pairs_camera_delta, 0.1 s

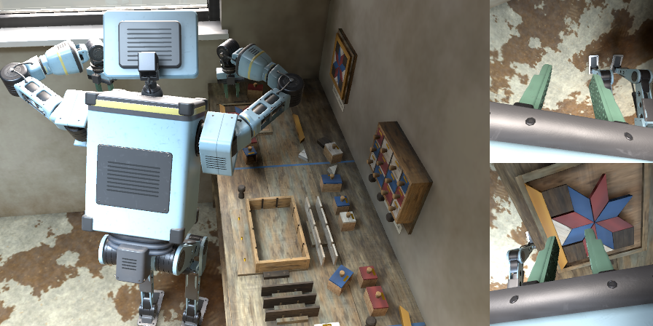R -53 -290 1925, 6 73 68, 100 -9 1, 35. L -584 -290 1922, -2 74 67, 92 28 -29, 49. Base. Camera 1211, 2 -74 -68

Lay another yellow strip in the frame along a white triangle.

R: position x=+51 y=-25 z=+24 rotation rx=+0.0 ry=+0.8 rz=+2.1 | L: position x=+1 y=+0 z=+0 | base forward=+0 left=+0 turn_left=+0.0
